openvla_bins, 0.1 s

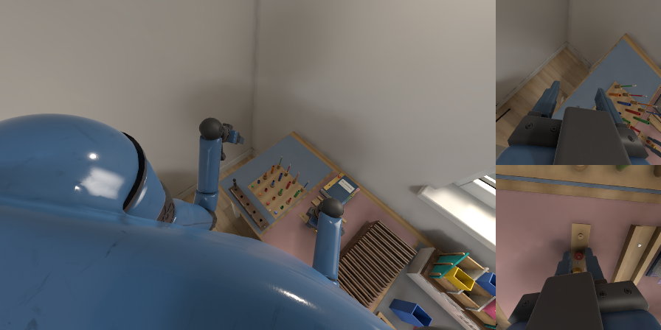R 298 270 784, 0 52 86, 60 -69 42, 28. L -65 -119 761, 24 0 97, 95 22 -24, 70. Base. Camera 1595, 0 -52 -86

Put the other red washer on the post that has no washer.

128 128 128 128 128 128 29 128 128 128 128 128 128 190 128 128 128
